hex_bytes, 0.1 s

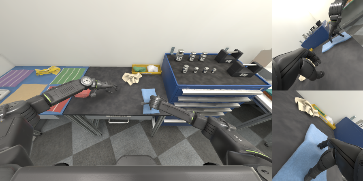R 122 630 387, 1 100 2, 18 -2 98, 81, tips 13 -11 103, 20 89 104, 5 91 105, -8 34 55, -18 33 50. L -171 534 437, 28 95 13, -87 31 -40, 22, tips 13 -22 104, 20 -57 105, 5 -57 105, -8 -34 55, -18 -33 50. Base. Head 0 50. Camera 1447, 0 77 64, 100 0 0

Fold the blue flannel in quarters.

8008008008008008000008008008008008008008017F17FC800800800800800800800800800800800800BA7800800800800800800800800800800800800800800800800800800800800
